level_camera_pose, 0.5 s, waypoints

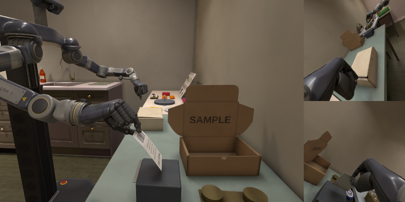R -44 171 419, 73 68 -8, 68 -73 -7, 0, tips 15 43 122, 17 54 124, 7 45 63, -10 43 56, -22 42 51. L -77 220 1128, 17 95 -27, -50 32 80, 0, tips 21 -44 80, 17 -48 125, 6 -43 74, -10 -40 66, -23 -39 60. Base. Camera 357, 0 21 98, 100 1 0
R489543355573568492568427493000t500500500i500500500m500500500r500500500l500500500 L481555532517595473450532580000t500500500i500500500m500500500r500500500l500500500 B500500500

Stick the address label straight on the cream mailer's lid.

R489543354t501506498i501494497 L481555532517595472450532580000t501499500
